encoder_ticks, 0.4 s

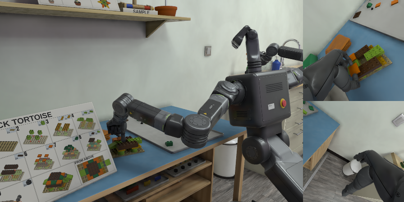R joints 68 123 -27 132 112 -66 24, 319 -387 1003, 0 0 -100, 100 0 0, 96, tips 15 -12 123, 21 106 124, 4 106 125, -13 107 122, -28 104 102. L joints 133 119 -105 94 98 -73 -36, 310 627 812, 0 -1 -100, -98 18 0, 16, tips 17 -25 107, 17 -67 107, 6 -45 62, -10 -43 56, -22 -42 51. Torso joints 152. Base. Camera -657 1149 1254, 79 -57 -23, -58 -81 0
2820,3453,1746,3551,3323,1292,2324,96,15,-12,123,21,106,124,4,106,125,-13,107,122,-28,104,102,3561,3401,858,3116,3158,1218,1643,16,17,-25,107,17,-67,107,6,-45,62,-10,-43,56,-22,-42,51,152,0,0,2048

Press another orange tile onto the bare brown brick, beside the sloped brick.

2820,3453,1746,3551,3323,1292,2324,96,15,-12,123,21,106,124,4,106,125,-13,107,122,-28,104,102,3559,3404,843,3105,3159,1232,1626,1,18,-39,101,19,-53,101,6,-45,63,-10,-44,55,-22,-42,51,152,0,0,2048
